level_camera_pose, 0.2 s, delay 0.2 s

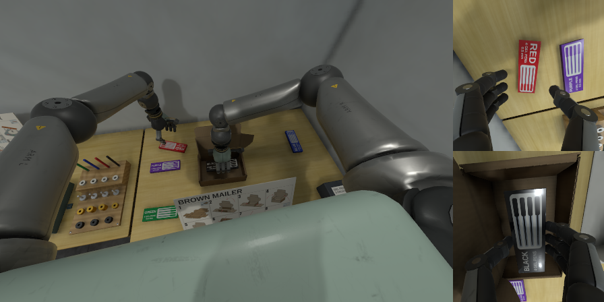R -21 666 340, -1 100 0, 13 0 -99, 51, tips 0 -34 145, 23 35 146, 0 35 147, -23 35 147. L -316 641 496, 0 100 -1, -20 -1 -98, 71, tips 0 45 145, 23 -44 146, 0 -44 146, -23 -44 146. Base. Head -12 58. Camera 1538, 0 85 53, 100 0 0
R495667335499600500513500401051t500500500i500500500m500500500r500500500 L421660374500600499480499402071t500500500i500500500m500500500r500500500 B500500500 E500500

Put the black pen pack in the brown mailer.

R494683335499600499514500401036t500505499i500497500m500497499r500497499 L421660374500600499480499402072
